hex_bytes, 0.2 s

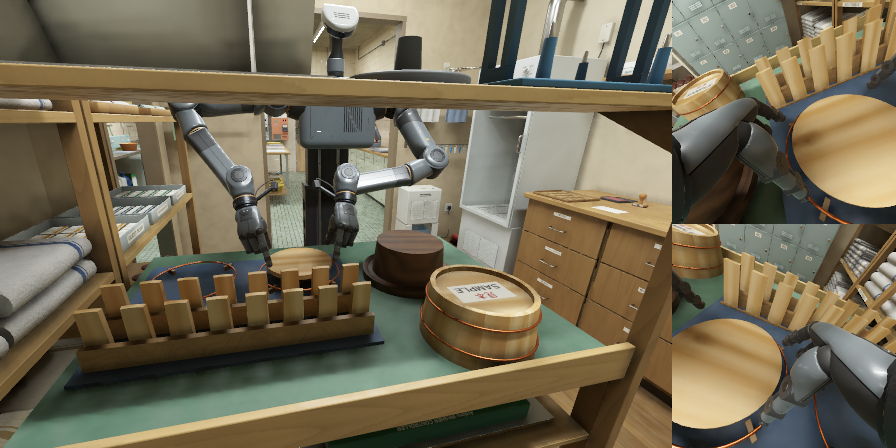R -187 345 763, 28 96 7, 12 3 -99, 67, tips 17 -13 122, 29 105 124, 6 36 73, -12 33 68. L -2 343 799, -27 96 -6, -31 -2 95, 68, tips 17 13 122, 29 -106 123, 6 -36 73, -12 -33 68. Base. Camera 1227, 0 32 95, 100 -1 0

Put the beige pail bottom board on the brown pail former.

78E8088E27F17DC7FD4D18008008008008008008008008008008008007E883791480F80E8224D7800800800800800800800800800800800800800800800
